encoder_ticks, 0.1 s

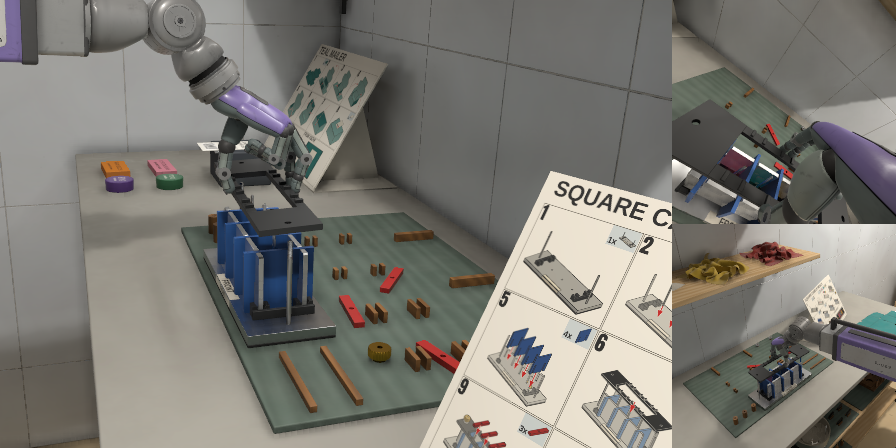R joints 0 87 33 -10 -51 17, 675 -12 967, 0 0 -100, 97 -23 0, 70, tips 15 4 123, 24 88 123, 6 90 123, -8 29 64, -17 31 57. Torso joints 690. Base. Camera 332 -900 1229, 43 84 -32, 90 -44 4
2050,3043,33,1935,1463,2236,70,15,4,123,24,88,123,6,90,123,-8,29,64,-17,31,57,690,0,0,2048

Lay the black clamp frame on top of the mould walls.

2047,3041,39,1925,1447,2237,55,16,38,117,23,71,123,6,71,120,-9,29,63,-16,31,58,690,0,0,2048
